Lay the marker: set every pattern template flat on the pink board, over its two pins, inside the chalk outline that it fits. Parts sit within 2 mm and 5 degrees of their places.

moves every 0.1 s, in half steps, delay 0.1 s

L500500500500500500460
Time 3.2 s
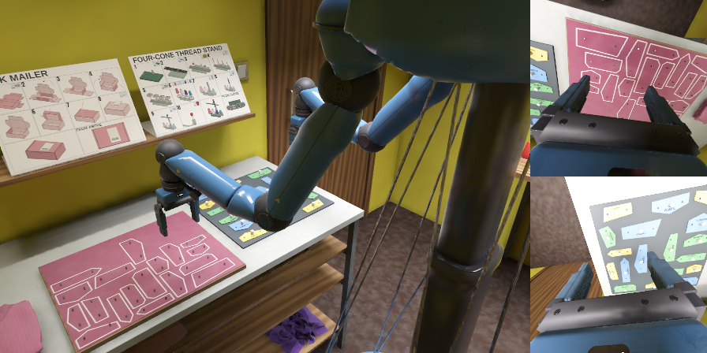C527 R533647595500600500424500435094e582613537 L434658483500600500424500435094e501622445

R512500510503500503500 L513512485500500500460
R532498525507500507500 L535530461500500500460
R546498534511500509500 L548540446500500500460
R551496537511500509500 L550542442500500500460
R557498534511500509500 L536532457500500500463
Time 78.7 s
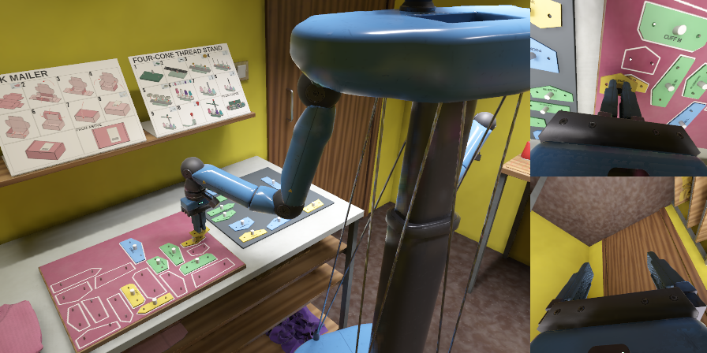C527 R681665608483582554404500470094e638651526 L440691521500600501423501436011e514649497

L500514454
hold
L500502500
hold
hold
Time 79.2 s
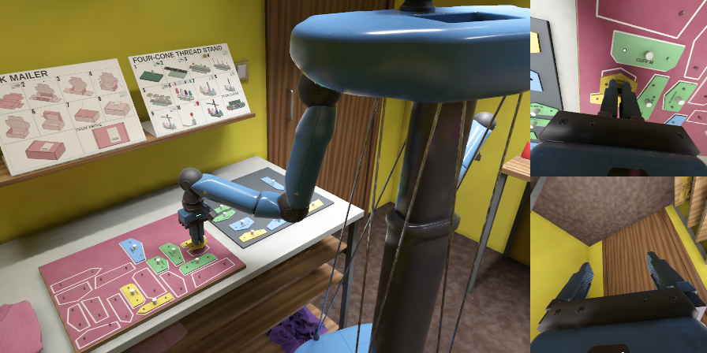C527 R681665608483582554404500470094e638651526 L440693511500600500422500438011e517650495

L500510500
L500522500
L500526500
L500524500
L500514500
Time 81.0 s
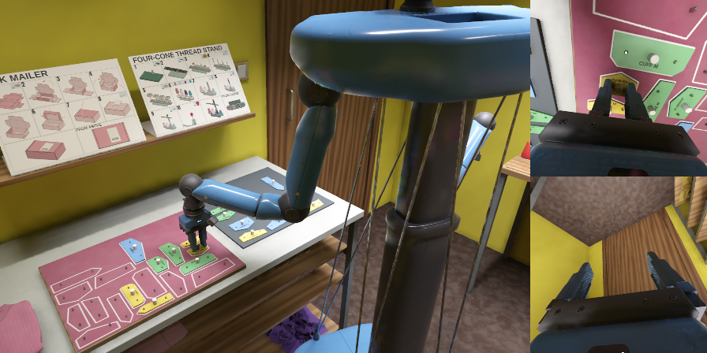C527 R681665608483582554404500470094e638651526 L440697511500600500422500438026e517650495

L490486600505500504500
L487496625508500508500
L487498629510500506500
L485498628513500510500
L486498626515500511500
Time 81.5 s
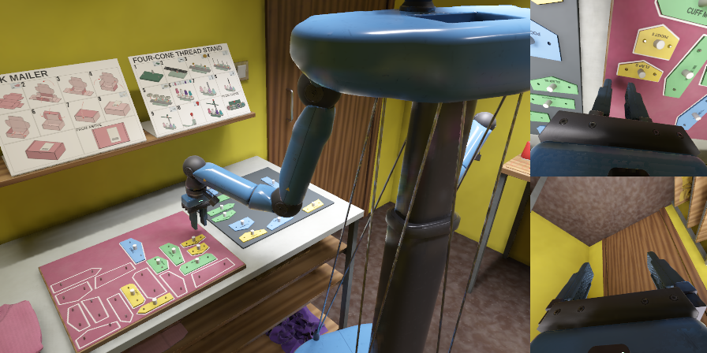C527 R681665608483582554404500470094e638651526 L437692536496600505422500438026e511648501

L486498626513500510500
L485498628513500510500
L485500628513500510500
L487500629513500510500
L486498626513500510500
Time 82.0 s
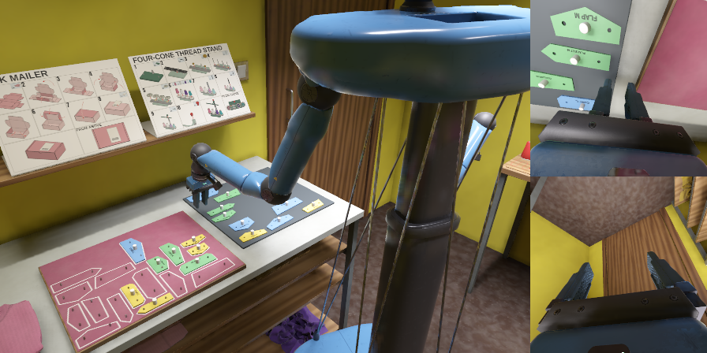C527 R681665608483582554404500470094e638651526 L433692571487598516422500437026e504644513

L487498625513500510500
L488506612513500510500
L490514591512500507500
L494512552
hold
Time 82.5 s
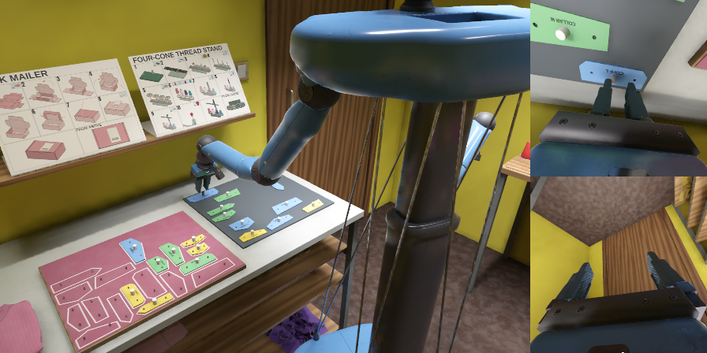C527 R681665608483582554404500470094e638651526 L430694603479594526422500437026e497636529

hold
hold
hold
hold
L502518501
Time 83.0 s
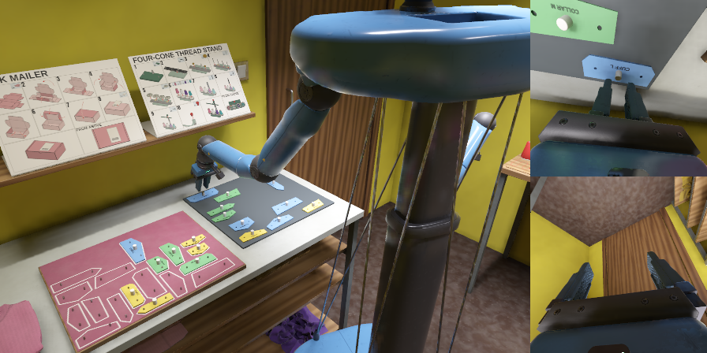C527 R681665608483582554404500470094e638651526 L430694605478594527422500437026e497635530

L504532502
L504530502
L502522501
hold
L500502500
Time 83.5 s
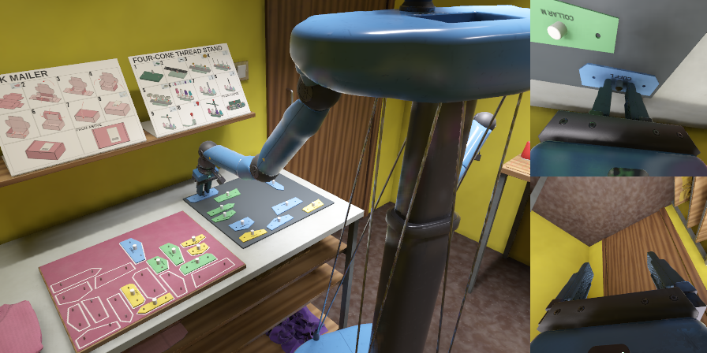C527 R681665608483582554404500470094e638651526 L431701605479594527422500437026e497635530

hold
L501500498499500502474
hold
hold
hold
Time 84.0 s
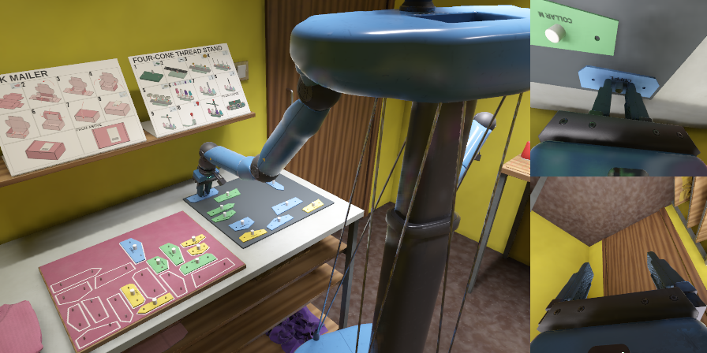C527 R681665608483582554404500470094e638651526 L431701605478594527422499437025e497635530

hold
hold
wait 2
L498466499
L497438492500502500500
L489446448501508498500
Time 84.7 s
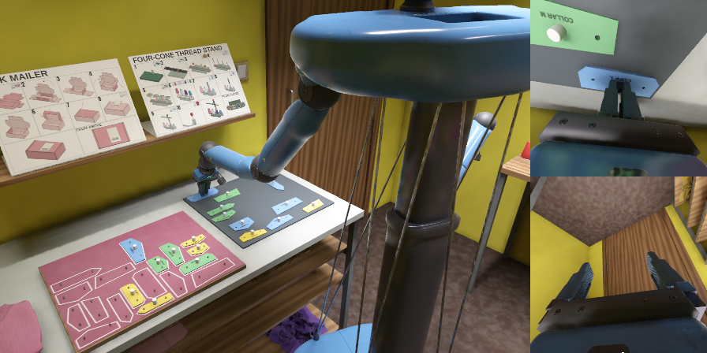C527 R681665608483582554404500470094e638651526 L430698605478594527422499437011e497635530

L481468401501516498500
L478486378500530500500
L478496376500540500500
L478502378500544500500
L477502380500544500500
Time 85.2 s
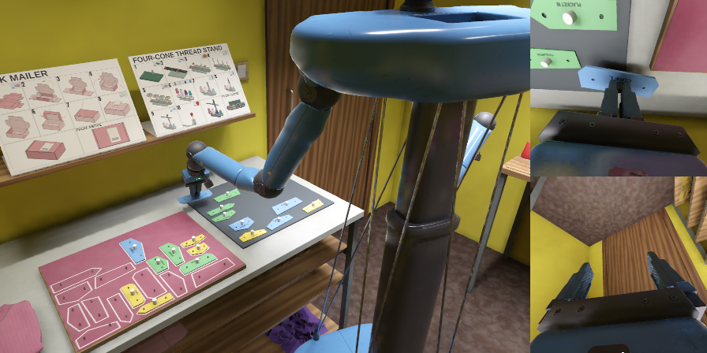C527 R681665608483582554404500470094e638651526 L426690580484594532410500456011e500642515

L478500378498546499500
L479500379498546499500
L478500376500544500500
L478500376500544500500
L478500376499546502500
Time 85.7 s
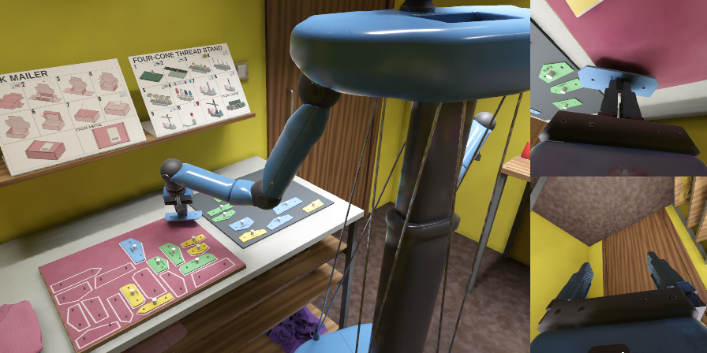C527 R681665608483582554404500470094e638651526 L420690546499593536400500497011e497643502

L479500379497546501500
L478500378498546499500
L478500376498544499500
L478500376499544502500
L478500376499546502500
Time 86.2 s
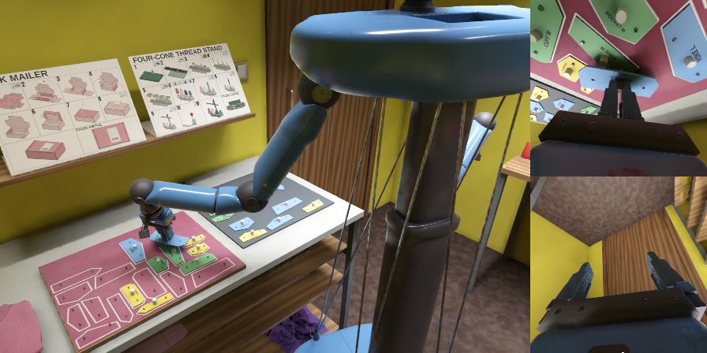C527 R681665608483582554404500470094e638651526 L414690512514593533408500539011e486639492

L477498375498546499500
L478500378498544499500
L481510390499540502500
L485518411499532502500
L490512450497518501500
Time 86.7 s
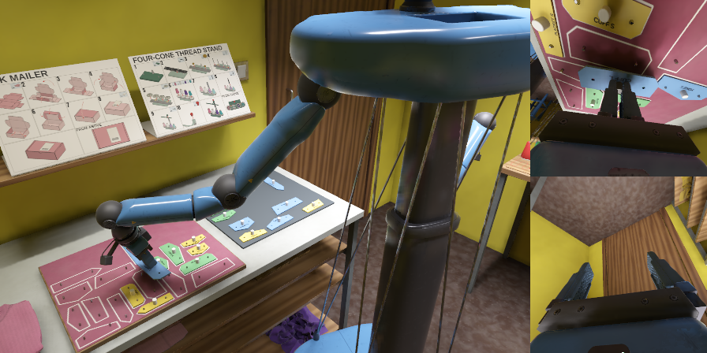C527 R681665608483582554405500470094e638651526 L409691478526593525432499573011e471627479

L495504485
L500500500
hold
hold
L499510502
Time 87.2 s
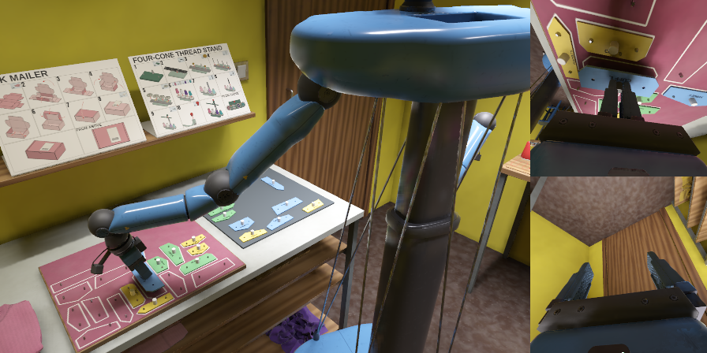C527 R681665608483582554404500470094e638651526 L408693472527594522438500578011e468623477

L499522502
L499526502
L499524502
L500514500
hold
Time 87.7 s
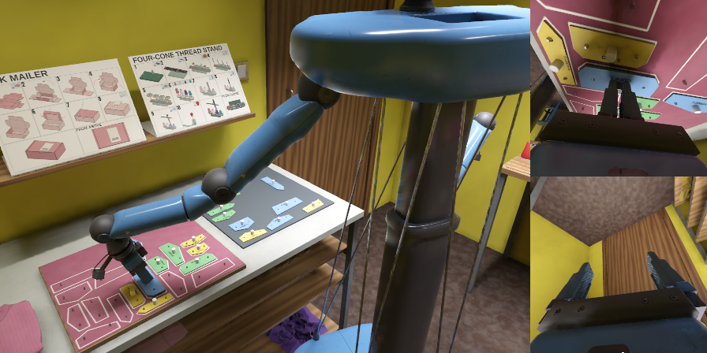C527 R681665608483582554404500470094e638651526 L407698472528594522437500578011e466621477

hold
L500500500500500500515
hold
hold
hold
hold
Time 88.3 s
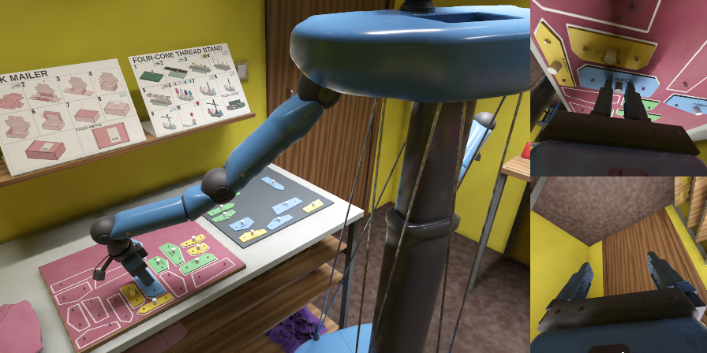C527 R681665608483582554404500470094e638651526 L407699472527594522438500578026e466621477

hold
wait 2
L500474500
L503454508
L523466544499500502500
L542486585497500503500
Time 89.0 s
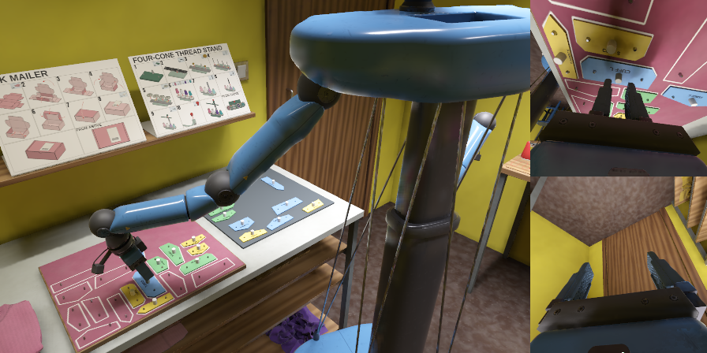C527 R681665608483582554404500470094e638651526 L408692474527594522437500578026e468624477

L553498607496500505500
L556500610495500507500
L556502608492500508500
L555502608492502508500
L555502606494502508500
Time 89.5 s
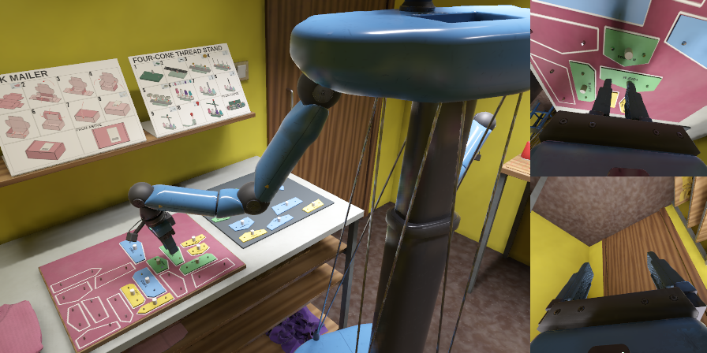C527 R681665608484582554404500470094e638651526 L422692503520597516438500578026e488640491

L556500604494500508500
L558500605494500508500
L557502607494500508500
L558502605494500508500
L559500603494500508500
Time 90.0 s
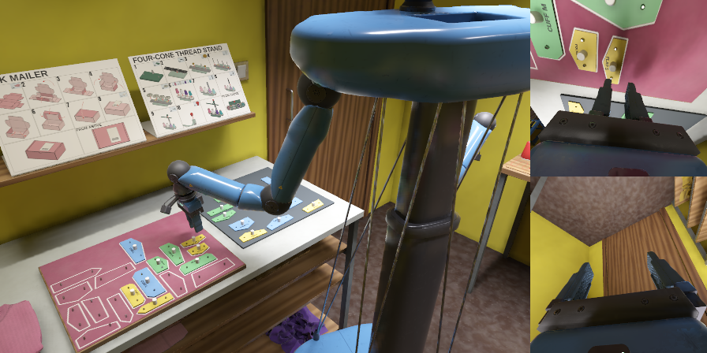C527 R681665608483582554404500470094e638651526 L438692532512599509438500579026e504646500

L560500601494502508500
L561500602494502508500
L563500603494500508500
L564500601494500508500
L567500600495500507500
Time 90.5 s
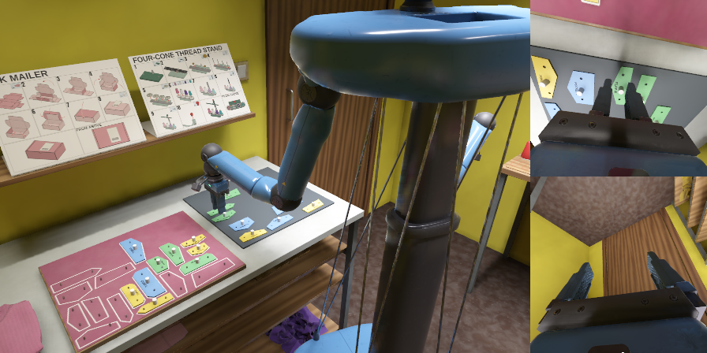C527 R681665608483582554404500470094e638651526 L455692560503600502439500579026e513648507

L567500600496500505500
L567500598
L569498599
L572498597503502499500
L574498598
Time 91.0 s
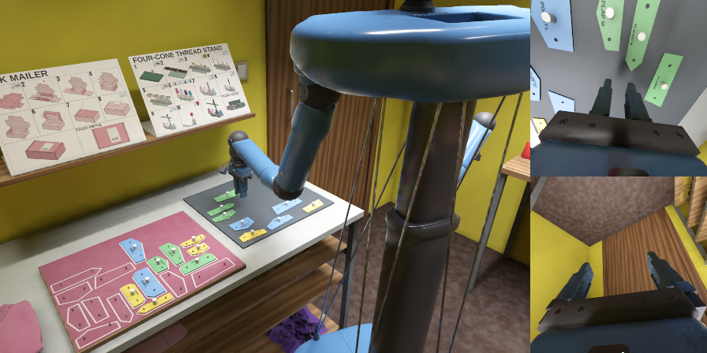C527 R681665608483582554404500470094e638651526 L474692588499600499439500579026e515645519

L573500596
L573500596
L574498596
L573500594
L566510584
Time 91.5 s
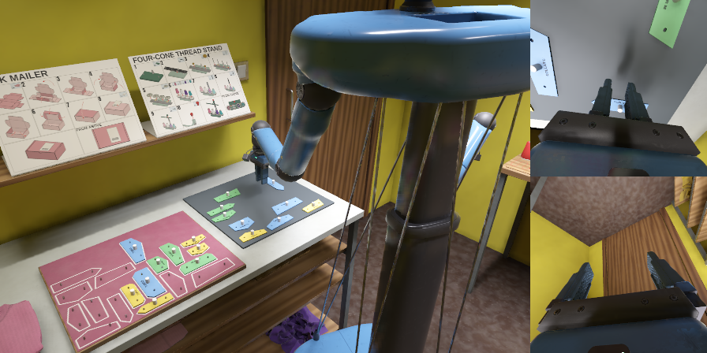C527 R681665608483582554404500470094e638651526 L495692615500600500439500580026e517638536

L556518569
L531514539
L508504512
L498500499
L497500497500502500500
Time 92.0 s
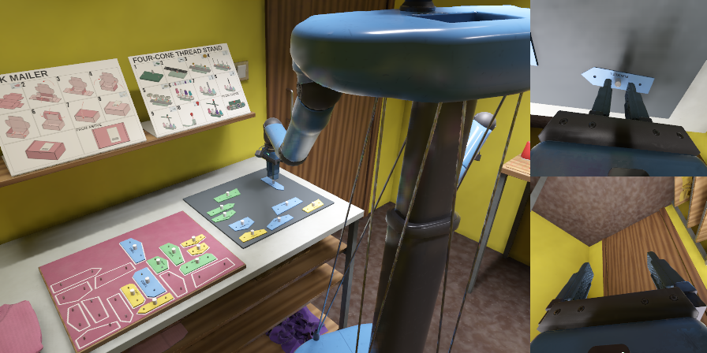C527 R681665608483582554404500470094e638651526 L505695627500600500439500580026e520630549

L498500499
L499498502500500500500
L500502500
L502514501
L504530502
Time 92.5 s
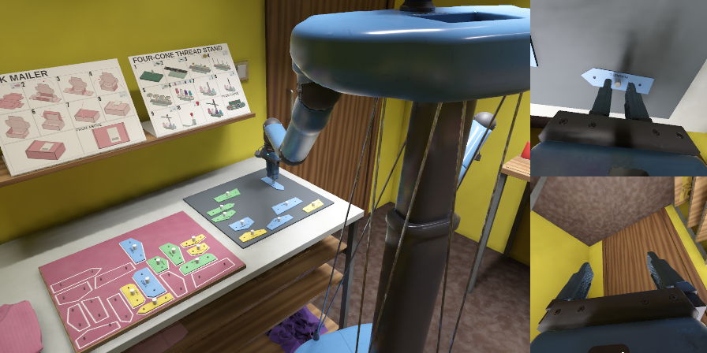C527 R681665608483582554404500470094e638651526 L504696627500600500440500580026e520630549

L504530502
L502522501
L500510500
hold
L500500500
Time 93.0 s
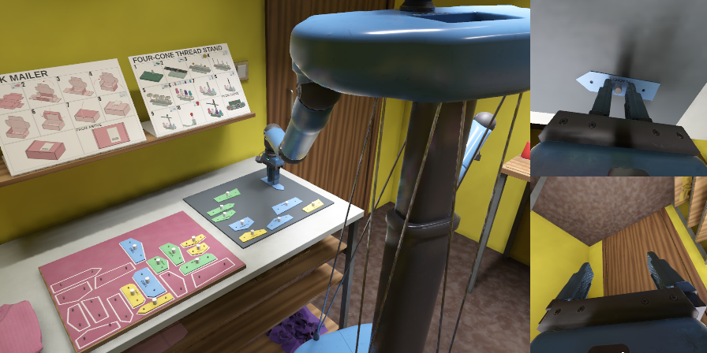C527 R681665608483582554404500470094e638651526 L505702627500600500440500580026e520629550

L500500500500500500474
hold
hold
hold
hold
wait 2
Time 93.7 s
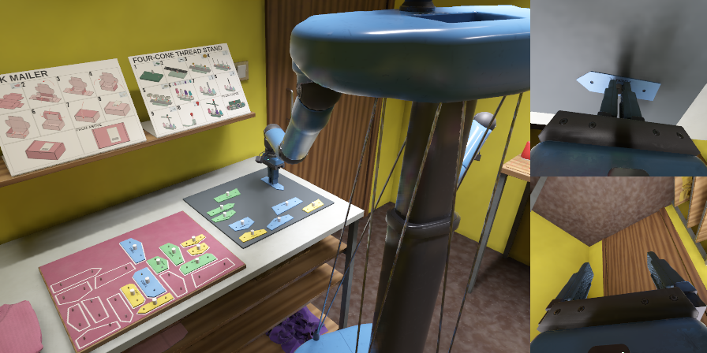C527 R681665608483582554404500470094e638651526 L505702628500600500440500580011e520629550

hold
L500456500
L500422500
L501442498
hold
L501498498
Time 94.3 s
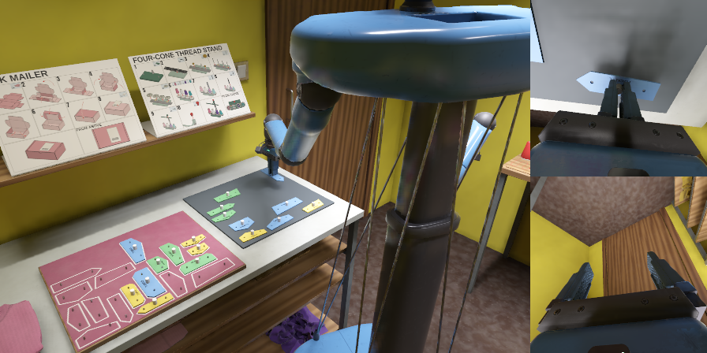C527 R681665608483582554404500470094e638651526 L505691627500600500440500580011e521630549

hold
hold
B499506504
B496516511
B493527519
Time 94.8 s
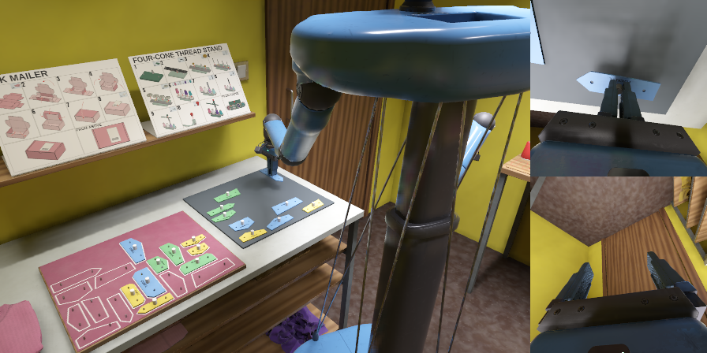C527 R679666608483582554405500470094e637651526 L503691626499600499439500579011e520630549

L491500496 B490536526
B488543532
B487548535
B487549536
B487548535
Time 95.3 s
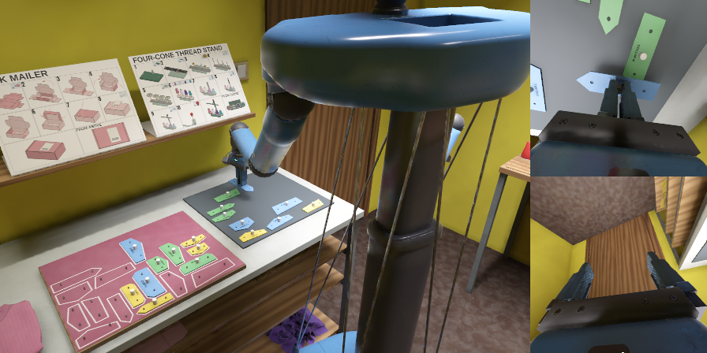C527 R645665604477582552409500459094e616651519 L468691602500600500431500572011e496630529

B487543532
B489538528
B492530523
B495520516
B498509508
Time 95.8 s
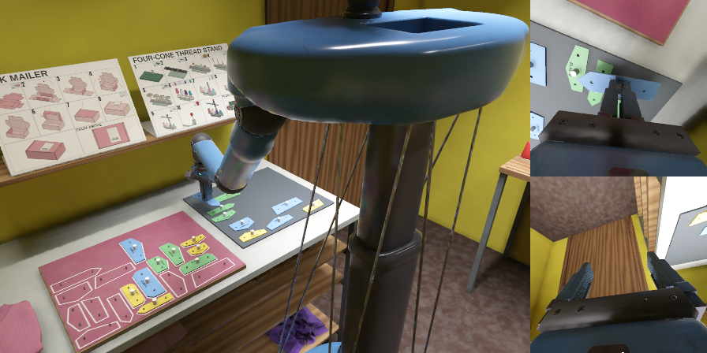C527 R613665596472582549414501449094e592651509 L438691576500600500423500564011e472630505

hold
hold
hold
hold
hold
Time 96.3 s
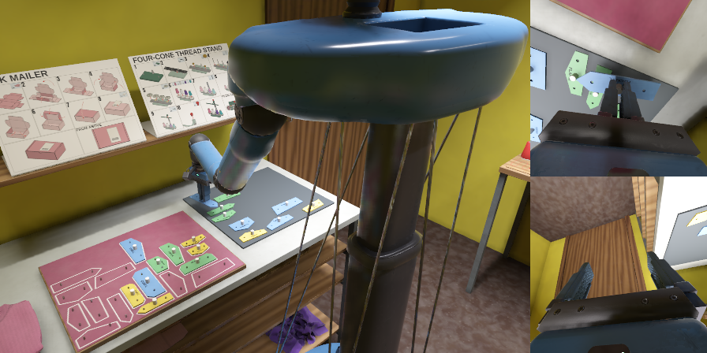C527 R613666597471582549414500449094e590651508 L437691575500600499423500564011e470630502

hold
hold
hold
hold
L466500462500484500500
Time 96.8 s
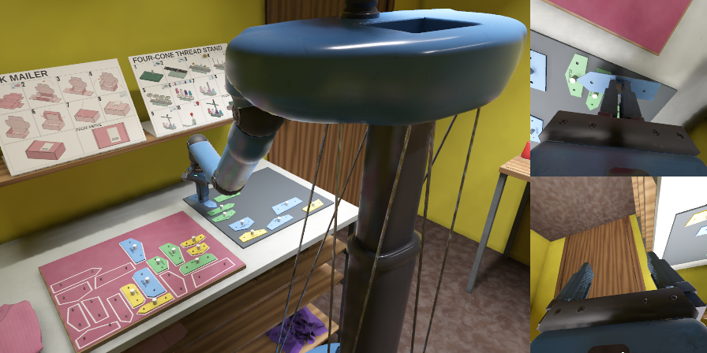C527 R612665597471582549414500449094e590651508 L436691575500600500423500563011e470630502

L431500422500468500500
L417500407500464500500
L419500408500464500500
L422500410500464500500
L423498413499464502500
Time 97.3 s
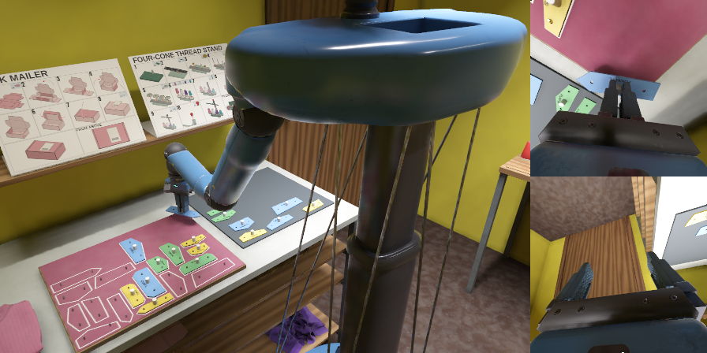C527 R612665597471582549414500449094e590651508 L418691553500600500408500538011e466636491

L423498413499464502500
L421500412500464500500
L421500412500464500500
L422500410499464502500
L421500409499464502500
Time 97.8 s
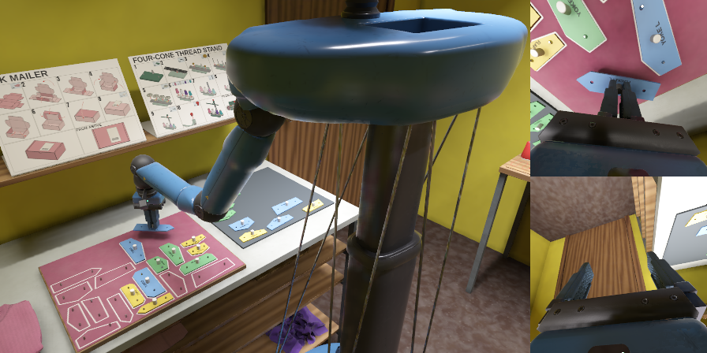C527 R612665597471582549414500449094e590651508 L396691529500600500400500504011e459638480

L421500412500464500500
L421498412500464500500
L421498412497464500500
L421500412497464500500
L421498412500464500500
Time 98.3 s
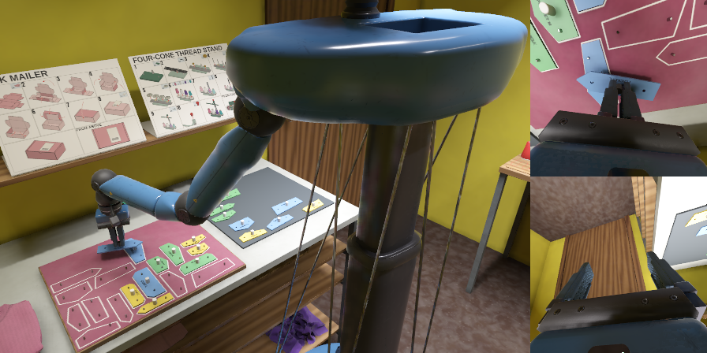C527 R612665597471582549414500449094e590651508 L374691504500600500405500470011e448635472

L421498412502464501500
L423500413499464502500
L433508423499468502500
L445516440499476502500
L469512465499486502500
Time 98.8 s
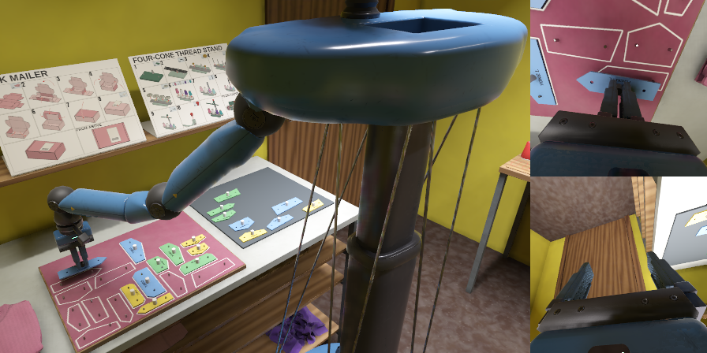C527 R612665597471582549414500449094e590651508 L354693481501600500419500441011e432625464

hold
hold
hold
hold
L500500500
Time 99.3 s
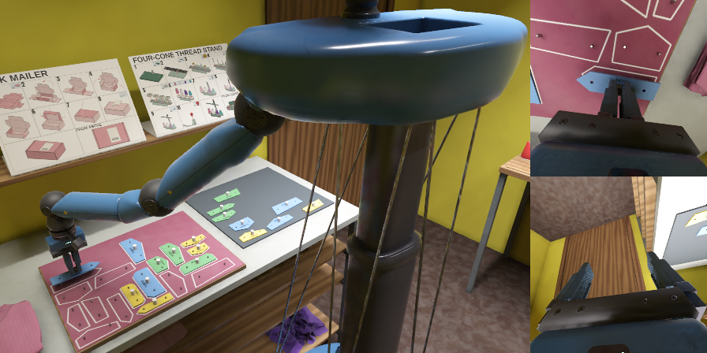C527 R612665597471582549414500449094e590651508 L352693478500600499422499438011e429621463

L498508499
L496518499
L496524499
L498524499
L501518498
